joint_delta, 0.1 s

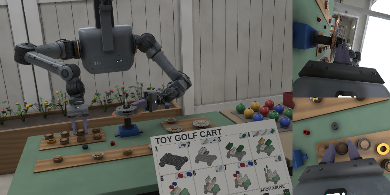R joints 99 39 -112 99 -57 -20 -33, 606 -209 47, 48 0 -88, 0 -100 0, 42. L joints 24 35 -28 98 -36 16 -50, 568 57 127, 41 -91 0, 0 0 100, 1. Torso joints 341. Base. Camera 1991 -170 581, -94 19 -28, 21 97 -6

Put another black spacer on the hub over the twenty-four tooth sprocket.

R513496510515481507511490 L500500500500500501500512 B500500500
